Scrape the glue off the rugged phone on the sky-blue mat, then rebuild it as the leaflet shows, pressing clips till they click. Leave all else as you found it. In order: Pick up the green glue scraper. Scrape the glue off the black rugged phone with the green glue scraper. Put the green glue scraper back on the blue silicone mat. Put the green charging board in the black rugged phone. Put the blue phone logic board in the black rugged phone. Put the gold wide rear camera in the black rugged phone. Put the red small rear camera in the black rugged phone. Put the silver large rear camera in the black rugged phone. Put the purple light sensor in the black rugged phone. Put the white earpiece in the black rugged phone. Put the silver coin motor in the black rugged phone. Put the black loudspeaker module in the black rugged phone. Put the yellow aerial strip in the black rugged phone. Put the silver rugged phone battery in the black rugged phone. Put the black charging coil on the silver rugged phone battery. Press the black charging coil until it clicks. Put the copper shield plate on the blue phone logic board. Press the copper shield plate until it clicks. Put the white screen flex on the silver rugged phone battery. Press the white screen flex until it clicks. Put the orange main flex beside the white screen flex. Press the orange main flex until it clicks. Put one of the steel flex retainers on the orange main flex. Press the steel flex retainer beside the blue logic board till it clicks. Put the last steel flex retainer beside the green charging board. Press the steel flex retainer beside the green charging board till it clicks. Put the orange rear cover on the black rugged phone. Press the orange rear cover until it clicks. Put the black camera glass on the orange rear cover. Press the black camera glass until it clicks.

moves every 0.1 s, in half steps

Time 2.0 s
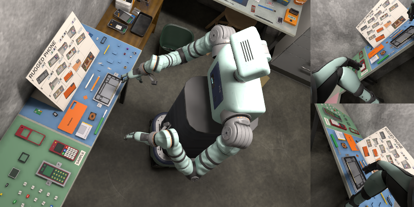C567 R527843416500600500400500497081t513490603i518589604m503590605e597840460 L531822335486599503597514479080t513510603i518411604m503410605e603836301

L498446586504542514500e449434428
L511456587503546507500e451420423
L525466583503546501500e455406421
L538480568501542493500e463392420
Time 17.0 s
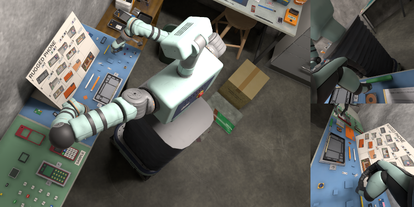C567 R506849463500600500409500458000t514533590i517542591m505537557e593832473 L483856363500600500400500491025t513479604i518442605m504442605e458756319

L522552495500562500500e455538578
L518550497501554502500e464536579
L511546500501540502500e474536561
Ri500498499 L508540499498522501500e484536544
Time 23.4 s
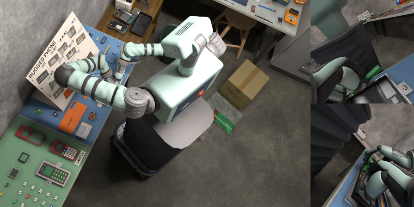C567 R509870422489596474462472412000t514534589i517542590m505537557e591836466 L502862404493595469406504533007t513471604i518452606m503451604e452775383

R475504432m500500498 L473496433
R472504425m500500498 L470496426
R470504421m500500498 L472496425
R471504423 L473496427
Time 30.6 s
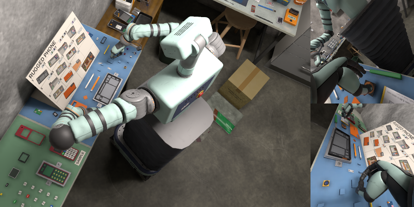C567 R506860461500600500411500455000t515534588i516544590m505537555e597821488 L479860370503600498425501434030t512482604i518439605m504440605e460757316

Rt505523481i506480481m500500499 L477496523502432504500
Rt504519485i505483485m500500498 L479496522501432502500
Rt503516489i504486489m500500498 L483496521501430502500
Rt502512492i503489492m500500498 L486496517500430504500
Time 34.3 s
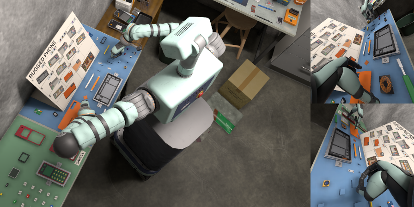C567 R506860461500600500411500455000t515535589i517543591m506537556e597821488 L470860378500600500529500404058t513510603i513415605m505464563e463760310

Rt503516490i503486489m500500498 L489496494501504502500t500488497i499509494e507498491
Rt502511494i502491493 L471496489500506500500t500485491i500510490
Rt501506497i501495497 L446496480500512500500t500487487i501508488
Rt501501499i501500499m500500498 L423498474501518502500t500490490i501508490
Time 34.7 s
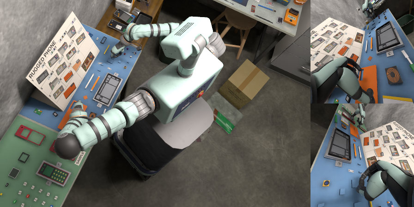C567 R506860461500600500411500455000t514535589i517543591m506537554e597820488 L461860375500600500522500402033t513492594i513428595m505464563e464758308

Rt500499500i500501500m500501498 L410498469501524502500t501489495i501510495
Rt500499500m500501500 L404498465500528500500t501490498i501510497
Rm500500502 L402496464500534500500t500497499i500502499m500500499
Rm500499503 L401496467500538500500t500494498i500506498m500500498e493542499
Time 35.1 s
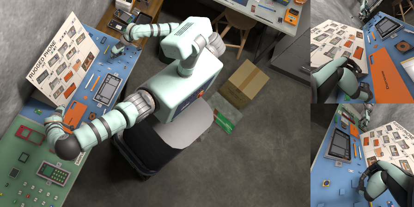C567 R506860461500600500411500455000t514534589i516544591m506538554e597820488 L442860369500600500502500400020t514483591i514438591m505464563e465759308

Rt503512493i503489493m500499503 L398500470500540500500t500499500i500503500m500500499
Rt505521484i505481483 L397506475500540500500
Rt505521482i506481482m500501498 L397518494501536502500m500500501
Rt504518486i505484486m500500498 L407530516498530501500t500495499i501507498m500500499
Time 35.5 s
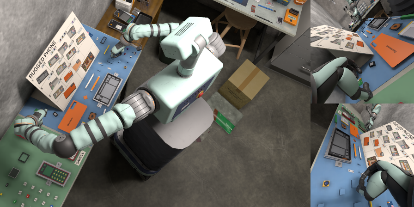C567 R506860461500600500411500455000t514536589i516543590m506537555e597820488 L416864365500600501470501405017t514482591i514441591m505464562e460776313

Rt503513490i504488490m500500498 L437538551498524501500t500499500i500500501m500500501
Rt502509493i503491493m500500498 L469538574499518503500i500498501
Rt501504496i502496496m500500498 L488526564499512503500m500500501
Rt500500499i501500499m500500498 L498512540499508503500i500499500
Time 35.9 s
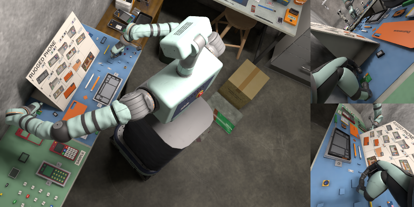C567 R506860461500600500411500455000t515535588i518543590m506537552e597820488 L409871378501600500458501409015t514480591i514441592m505464562e454791330

Rt500497500i500503501m500501498 L502504519
Rt500497501m500501501
Rm500500503
Rt502511494i502490493m500499504
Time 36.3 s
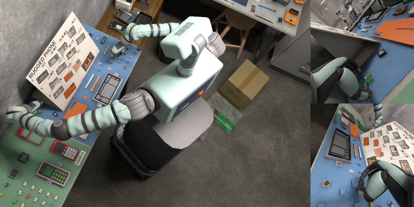C567 R506860461500600500411500455000t515533589i517545591m506538554e597820488 L409872379500600500458500409016t514481591i514441592m505464562e454793333

Rt504521485i504481484
Rt505523480i506479480m499500500
Rt504519485i505483485m500500498 L504494500
Rt503515489i504486489
Rt502511492i503489492m500500498
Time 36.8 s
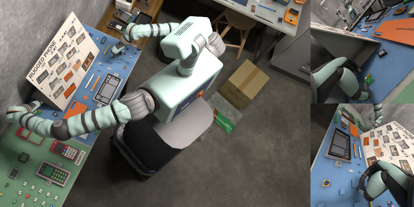C567 R506860461500600500411500455000t515536588i516543590m506537553e597820488 L409872379500600500458500409016t514481591i514441592m505464562e454792333

Rt501507495i502493495m500500498
Rt501503498i502497498m500500498
Rt500498500i501502501m500501498
Rt499496501i500503502m500501500 L504496500
Rm500500502 L506498499
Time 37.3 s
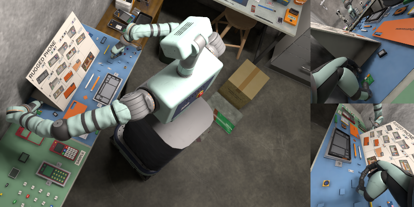C567 R506860461500600500411500455000t515534588i517545591m506538551e597820488 L409872379500600500458500409016t514481591i514441592m505464562e454792332

Rt501505498i501495497m500499504 L507504497
Rt503517489i503484487m500499504 L509508496
Rt505524481i504478479m500500502 L508510499
Rt505521483i504481483m500501498 L506510499
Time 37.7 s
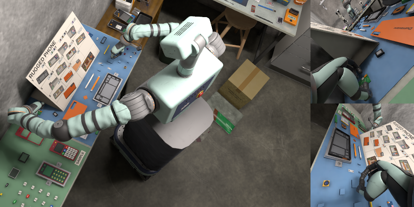C567 R506860461500600500411500455000t514535588i517543589m505537555e597820488 L410874378500600500458500409016t514481591i514441592m505464562e454793332

Rt504517487i504484487m500500498 L504508498
Rt504514490i504487490m500500498 L503504501
Rt503510493i503491493m500500498 L503500501
Rt502505496i502495496
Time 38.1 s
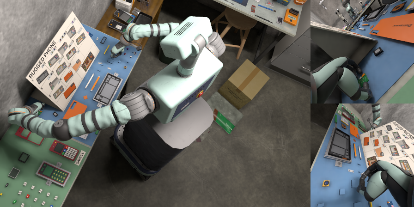C567 R506860461500600500411500455000t513536588i516543590m506537552e597820488 L410876379500600500458500409016t514481591i514441592m505464562e455795333

Rt501500499i501499499m500501498
Rt500496501i499503502
Rm500500501 Lt501499500i500501500
Ri499502501m500499504 Lt501495500i500505500
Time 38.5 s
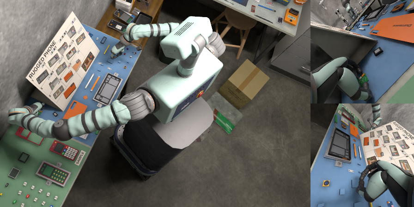C567 R506860461500600500411500455000t514533589i517545591m506538551e597820488 L410876378500600500458500409015t514480591i514441592m505464562e455795333

Rt502511493i502490492m500499505
Rt505521484i505481482 Li500505500
Rt505524480i506480480m500501500 Lt500498500i501505500
Rt504519485i505483485m500500498 Lt500501499i501502499
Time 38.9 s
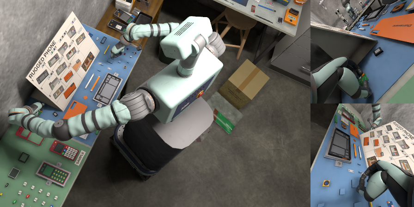C567 R506860461500600500411500455000t514535587i516543589m506537555e597820488 L410876378500600500458500409010t515477591i514445592m505464562e455795333

Rt503516489i504486489m500500498 Lt500498498i501504497m500500497
Rt503511492i504489492m500500498 L504492498
Rt502507495i503493495m500500498 L504484498t500495498i500504498m500500497
Rt501503498i502497498m500500498 L510472493m500500497
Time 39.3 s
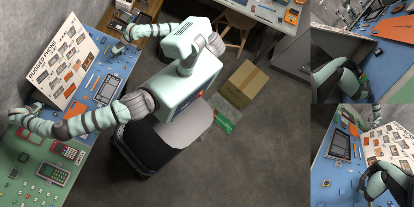C567 R506860461500600500411500455000t514535588i516543590m506537553e597820488 L410875378500600500458500409010t515478591i515445591m505464560e454794332

Rt500498500i501502501m500501498 L520460487499500498500
Rt500496501i501503502m500501499 L536456473m500500497
Rt500497501m500500502 L556462458498500496500
Rt501505498i500495497m500499504 L571472448498500494500
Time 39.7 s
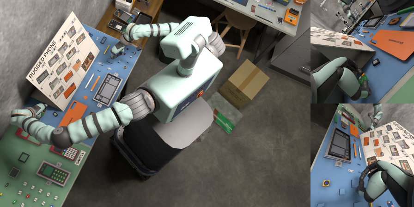C567 R506860461500600500411500455000t514532588i517546591m506538551e597820488 L417867373501600499458500409010t515477591i514445592m505463556e457784321

Rt503517490i503485488m500499504 L580486444498500494500m500499498
Rt505524481i505479479 L589494455497498493500
Rt505521483i505481483m500501498 L596496469496498491500
Rt504518487i505484487m500500498 L597496493495500489500
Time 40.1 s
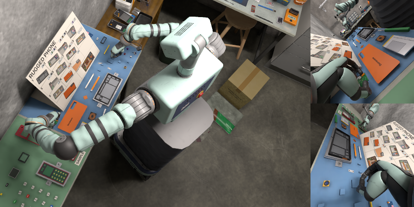C567 R506860461500600500411500455000t514535588i516543589m506537555e597820488 L433865363504600497459499409011t515477591i514445592m505463554e462772310

Rt503514490i504487490m500500498 L598498514495500489500
Rt502510493i503491493m500500498 L596498535495498489500
Rt502505496i502495496 L591498548493498488500
Rt501500499i501499499m500501498 L587498554493500488500
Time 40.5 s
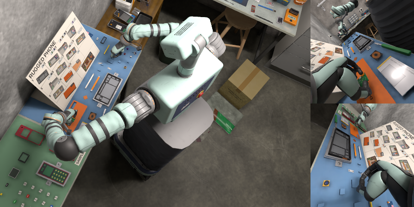C567 R506860461500600500411500455000t514535588i517543590m506538552e597820488 L456866369513599492460498409011t515477591i514445592m505462554e462769309

Rt500496501i500503502 L584498557494500487500
Rm500500501 L581496561495498489500
Rt500498501i499502501m500499504 L580496564496498491500
Rt502511493i502489492m500499505 L581496565497498493500
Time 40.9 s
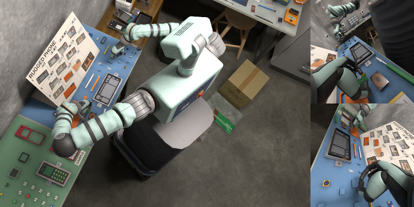C567 R506860461500600500411500455000t514532589i517546591m506538552e597820488 L474866382521597488460497408011t515477591i514445592m505462554e460774313

Rt504521485i504480483 L582496565497498493500
Rt505523481i506480480m500500501 L576498561497498493500
Rt504520485i505483485m500500498 L568502556
Rt503516488i504486488 L553506542499500498500
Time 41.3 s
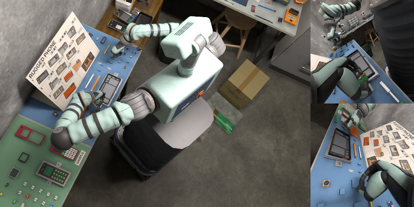C567 R506860461500600500411500455000t515535588i516543590m506537555e597820488 L490866395525596485461496408011t515477591i514445592m505462554e456783322

Rt502512492i503489492m500500498 L535508526499500498500
Rt502507495i503493495m500500498 L519506514
Rt501503498i502497498m500500498
Rt500498500i501501501m500500498
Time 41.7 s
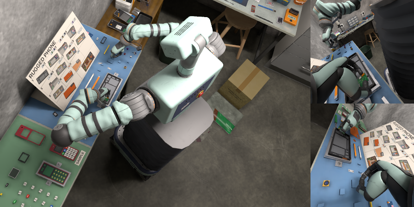C567 R506860461500600500411500455000t515535588i516543590m506537552e597820488 L495868399526595485460496408011t515477591i514445592m505462554e455788325

Rt500496501i501503502m500501499
Ri499503501m500500502
Rt501505498i501496497m500500504
Rt503517489i503485488m500499504
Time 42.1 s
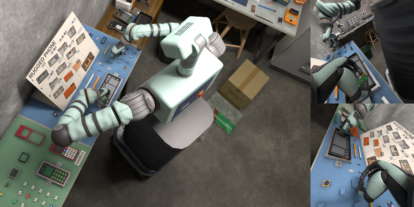C567 R506860461500600500411500455000t515533588i518545590m506537553e597820488 L495868399526595485461496408011t515477591i514445592m505462554e455787325

Rt505524480i505478479m500500502 L502500499
Rt505521483i504481483m500501498
Rt504517487i504484487m500500498
Rt504514490i504487490m500500498 L504496498
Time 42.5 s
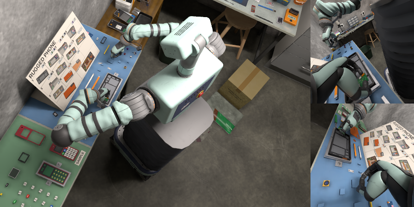C567 R506860461500600500411500455000t514536588i516543590m506538554e597820488 L495868398526595485461496408011t515477591i514445592m505462554e455788325

Rt503510493i503491493m500500498
Rt502505496i502495496
Rt501500499i501499499m500501498 L503500501499502498500
Rt500496501i500503502 L503502501500502496500
Rm500500501 L502506499499502494500
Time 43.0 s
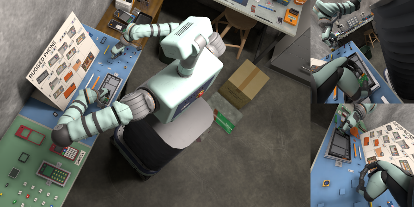C567 R506860461500600500411500455000t515534588i518544590m506538551e597820488 L495869398527595485460497409011t515477591i514445592m505462554e455788325

Rt500498501i499502501m500499504 L502508499498502496500
Rt502511494i502490493m500499505 L504506498
Rt504521485i504481483 L502504499
Rt505524480i506480480m499500500
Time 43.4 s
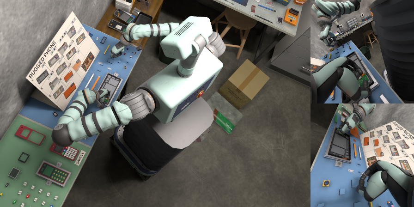C567 R506860461500600500411500455000t515535588i516543589m506537555e597820488 L495870398529594484459497409011t515477591i514445592m505462554e456790326

Rt504519485i505483485m500500498
Rt503515488i504486488
Rt502511492i503489492m500500498
Rt501507495i502493495m500500498 Lt500497499i500504499
Rt501503498i502497498m500500498 Lt500499500i500501500
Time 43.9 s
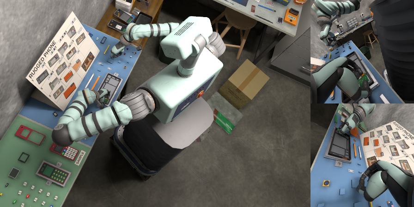C567 R506860461500600500411500455000t515535588i516543590m506537552e597820488 L495871398529594484459497409011t515477591i514445592m505462554e456790326

Rt500498500i501502501m500501498 Lt500501500i500499500
Rt499496501i500503502m500501499 Lt500502500i500498500
Rm500500502 Lt500503500i500497500
Rt501505498i501495497m500499504 Lt500501500m500501504
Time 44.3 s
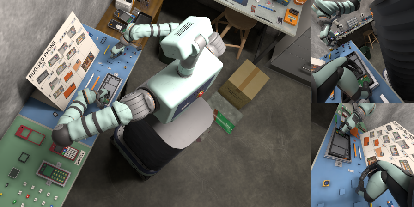C567 R506860461500600500411500455000t514532589i517546591m506538552e597820488 L495871398529594484459497409014t514480591i514443592m505463554e456790326

Rt503517490i503484488m500499504 Lm500501506
Rt505524481i504478479m500500502 Lm500501506
Rt505521483i504481483m500501498 L503496501m500500504
Rt504517486i504484486m500500498 L503490501
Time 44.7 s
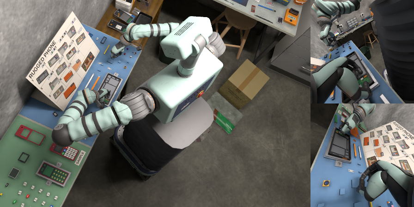C567 R506860461500600500411500455000t514535588i516543590m506538554e597820488 L495870398529594484459497409014t514479591i514442592m505464561e456790326

Rt504514490i504488490m500500498 L503482501
Rt503510493i503491493m500500498 L497470508502498504500m500500501
Rt502505496i502495496 L488458518503494507500
Rt501500498i501499499m500501498 L476458534507488512500e491474508
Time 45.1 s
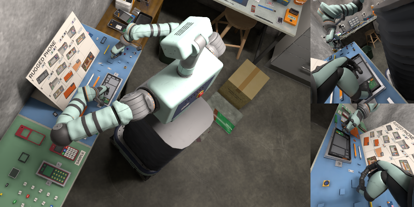C567 R506860461500600500411500455000t514535588i517543590m506538552e597820488 L494865400527595486461497408014t514479591i514442592m505464562e455786325

Rt500496501i499503502 L465464550510484518500e491484515
Rm500500501 L457476562510480524500e499518513
Rt500498501m500499504 L455486567510478528500e516568502
Rt502511493i502490492m500499505 L457494562509478526500e530596498
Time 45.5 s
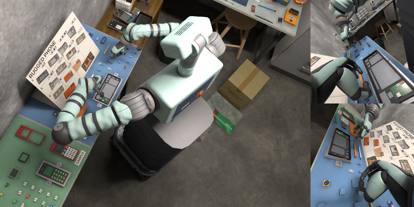C567 R506860461500600500411500455000t514532589i516545591m506537553e597821488 L483860415510599496476499403014t514479591i514442592m505464562e455790327

Rt505521484i505481482 L461496552507480521500e530588504
Rt505523481i506480480m500500501 L474498535505486515500e521560508
Rt504520485i505483485m500500498 L485498520502490510500e512536508
Rt503516489i504486489 L493498509
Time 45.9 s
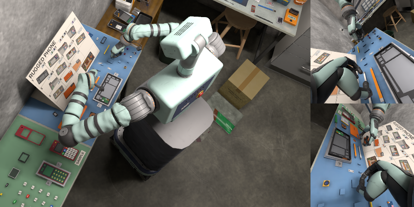C567 R506860461500600500411500455000t514536588i516543590m506537554e597821488 L477860422501600500486500401014t514479591i514442592m505464562e460804329

Rt502512492i503489492m500500498
Rt502507495i503493495m500500498
Rt501503498i502497498m500500498
Rt500498500i501501501m500500498
Rt500496501i501503502m500501499
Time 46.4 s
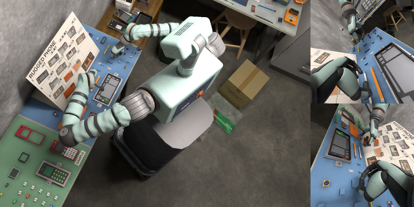C567 R506860461500600500411500455000t515535588i517543590m506537552e597821488 L477860423500600500486500401014t514479591i514442592m505464562e460804329

Rt500497501m500500502 B500500504
Rt501505498i501495497m500500504 B500500516
Rt503517490i503485488m500499504 B500499532
Rt505524481i504479479m500500502 B501499547
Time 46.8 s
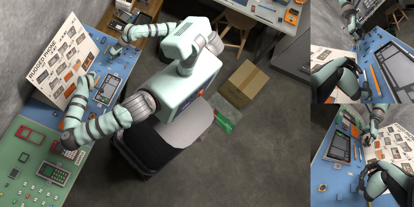C567 R502860458500600500413500450000t515535588i518543589m506537555e592821489 L475860418500600500491500400014t514479591i514442592m505464562e463804323

Rt505521483i504481483m500501498 B501499558
Rt504517487i504484487m500500498 B500499565
Rt504514490i504487490m500500498 B500499569
Rt503510493i503491493m500500498 B501499569
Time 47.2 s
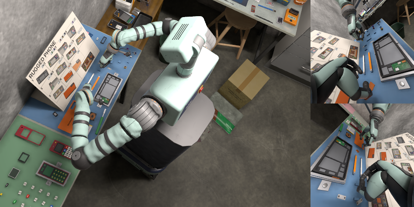C567 R490860443500600500424500435000t513536588i516543590m506537553e572821491 L471860399501600500510500400014t514479591i514442592m505464562e477804303

Rt502505496i502495496 B501499564
Rt501500499i501499499m500501498 B500499556
Rt500496501i499503502 B500499544
Rm500500501 B500500530
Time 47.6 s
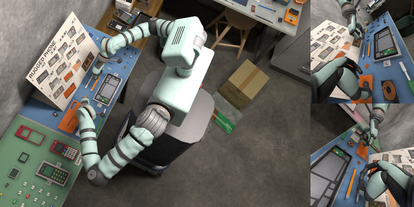C567 R481860428500600500437500423000t514534588i518544590m506538551e554821489 L470860381501600500527500404014t514479591i514442592m505464562e492804288

Rt500498501i499502501m500499504 B500500514
Rt502508496i501493495m500499505
Rt504519487i504483486
Rt506524480i504479479m500500501
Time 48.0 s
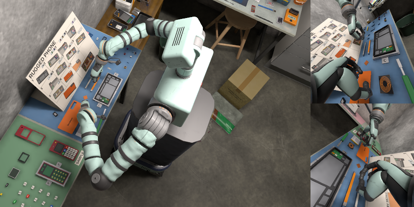C567 R480860425500600500439500421000t514535588i519542589m506537555e551821489 L471860378501600500529500404014t514479591i514442592m505464562e495804286

Rt505520484i503483485m500500498 L503496501
Rt505517487i504485487
Rt504513491i504488491m500500498
Rt503508494i503492494m500500498
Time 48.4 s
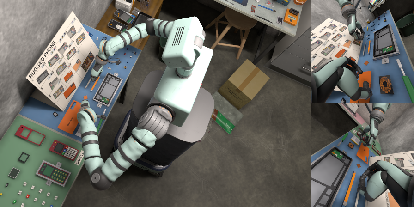C567 R480860425500600500438500421000t513536588i516543590m506537554e551821489 L471860378500600500529500404014t514479591i514442592m505464562e495804286

Rt502504497i502496497m500500498
Rt502499499i501500500m500500498
Rt501496501i500504502m500500498
R504496509500502500500t500494501i498506502m500500501
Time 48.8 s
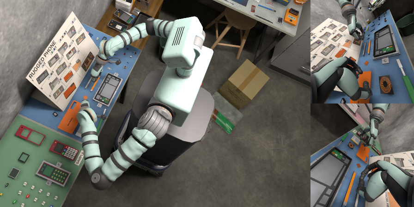C567 R480860425500600500438500421000t514534588i518544590m506537551e551821489 L471860378501600500529500404014t514479591i514442592m505464562e495804286

R507496521500506500500t500490502i499510502m500499505
R512498543500510500500t500487502i498513501m499499509
R516498563500516500500i498511500m500500506
R520498581500522500500i498506500m500500505
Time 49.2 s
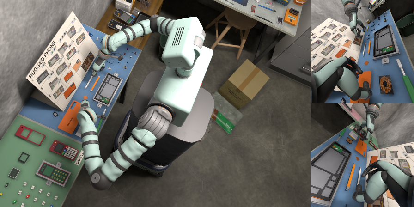C567 R483860436500600500431500428015t514520590i515558592m505536559e557820494 L471860378501600500529500404014t514479591i514442592m505464562e495804286

R524498592500528500500t500499500i499501500m500500504
R524496596500536500500
R522498597500542500500t500501500
R521498598501548502500i500499500e564498522
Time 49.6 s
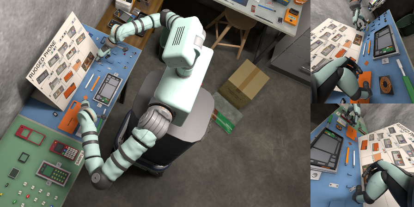C567 R487860455500600499416500446015t514520590i514558592m505536562e571818503 L471860378501600500529500404014t514479591i514442592m505464562e495804286

R519498599503554501500e561500515
R514498598502560499500t500501500e550500511
R509498596500562500500i500499500e540502507
R500498596500562500500e524506500
